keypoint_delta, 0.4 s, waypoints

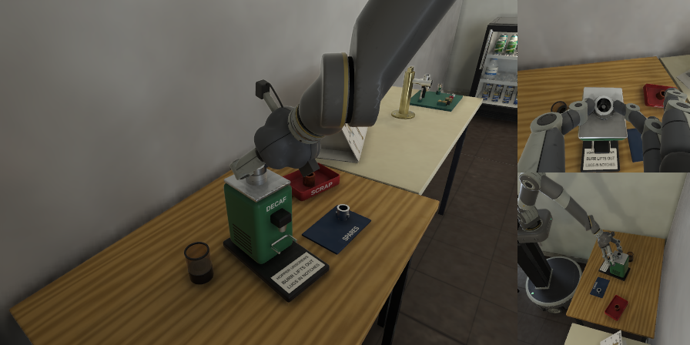R -22 321 565, -44 68 58, 79 -2 62, 29, tips 0 -27 175, 30 108 170, 0 25 177, -30 94 176. Camera 544, -3 51 86, 100 6 0

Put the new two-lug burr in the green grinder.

R500500500494501496506501505t500497500i500501500m500504500r500500500
